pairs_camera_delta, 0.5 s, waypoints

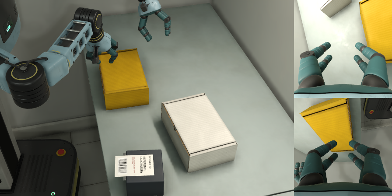R -148 -147 1353, 12 39 91, -99 5 12, 28, tips 19 -22 131, 19 22 131, -19 22 131, -19 -22 131. L 41 -240 1458, 32 91 25, -92 25 29, 58, tips 19 37 131, 19 -37 132, -19 -37 131, -19 37 131. Base. Camera 1003, -1 -73 -68

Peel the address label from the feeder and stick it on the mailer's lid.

R: position x=+23 y=+141 z=-118 rotation rx=-10.5 ry=+15.9 rz=-12.4 grip=+1 thumb thumb_x=+0 thumb_y=+0 thumb_z=+0 index index_x=+0 index_y=+0 index_z=+0 middle middle_x=+0 middle_y=+0 middle_z=+0 ring ring_x=+0 ring_y=-1 ring_z=+0 | L: position x=+0 y=+0 z=+0 grip=+1 thumb thumb_x=+0 thumb_y=+0 thumb_z=+0 index index_x=+0 index_y=+0 index_z=-1 middle middle_x=+0 middle_y=+0 middle_z=+0 ring ring_x=+0 ring_y=+0 ring_z=+0 | base forward=+0 left=+0 turn_left=+0.0
